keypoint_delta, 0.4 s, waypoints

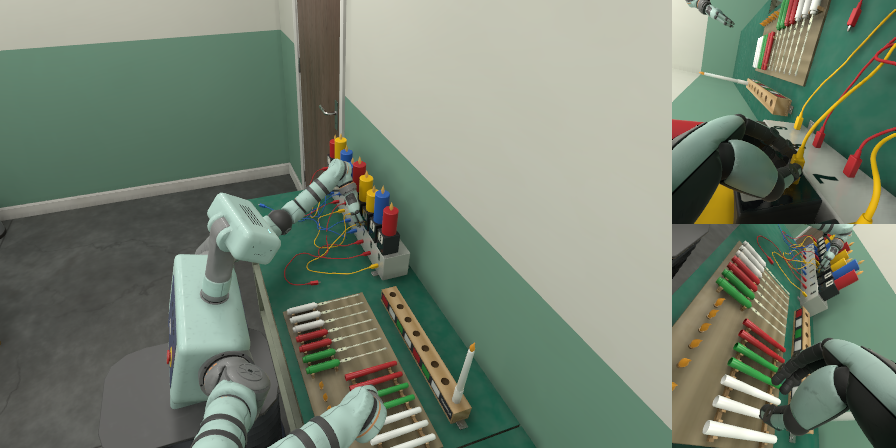R 78 900 494, 19 98 -3, 12 0 99, 21, tips 13 22 104, 20 56 105, 6 56 105. L 92 941 1267, 42 90 7, -16 0 99, 3, tips 18 -37 101, 22 -54 106, 5 -51 105. Base. Camera 1076, 0 60 80, 100 0 0

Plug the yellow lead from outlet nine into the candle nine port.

R500500500t500500500i500501500m500500500 L500500500498501505499501496t500501500i500499500m500499500 B500500500
